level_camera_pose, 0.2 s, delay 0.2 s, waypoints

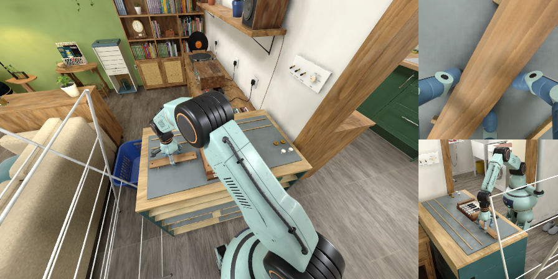R -204 658 442, 1 100 0, -26 0 97, 58, tips 0 -42 147, 29 20 146, -29 20 145. Base. Head -14 49. Camera 687, 0 75 66, 100 0 0
R449665361501600500474500597058t500500500i500500500m500500500 B500500500 E500500

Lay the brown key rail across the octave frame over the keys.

R449659361501600501475500597043t500511498i495494498m505494498 E498499
